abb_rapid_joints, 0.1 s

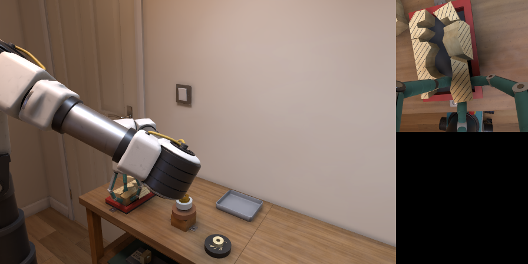R joints 49 49 -75 120 -123 75 8, 370 -74 850, 12 20 -97, -48 -85 -23, 31, tips 0 -23 199, 19 10 199, -18 11 199. Torso joints 448. Base. Camera -67 -821 1394, 70 64 -31, 68 -73 4
MoveAbsJ [49.5,48.8,-75.0,120.0,-123.4,75.4,7.8], vmax, fine, tool0;
g_MoveTo 31.1;
Set_thumb [0.0,-23.3,198.9];
Set_index [18.7,10.2,199.4];
Set_middle [-18.3,10.6,199.3];
Set_torso [448.0];
Set_base [0.0,0.0,0.0];

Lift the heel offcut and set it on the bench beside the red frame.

MoveAbsJ [48.6,48.7,-75.4,119.4,-124.9,74.4,8.0], vmax, fine, tool0;
g_MoveTo 16.6;
Set_thumb [0.0,-18.6,197.9];
Set_index [13.8,5.5,197.6];
Set_middle [-14.7,7.7,198.2];
Set_base [0.1,-0.1,0.0];
